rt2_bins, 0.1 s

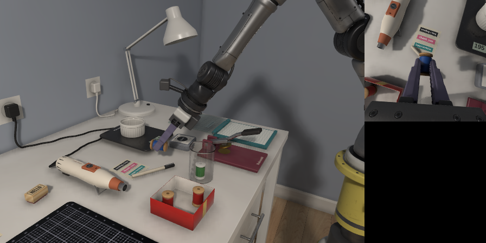R 508 190 96, 54 12 -83, 23 -97 1, 16. Camera 125 757 432, 45 -81 -37, -87 -49 3

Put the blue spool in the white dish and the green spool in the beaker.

0 132 125 129 128 128 136 227
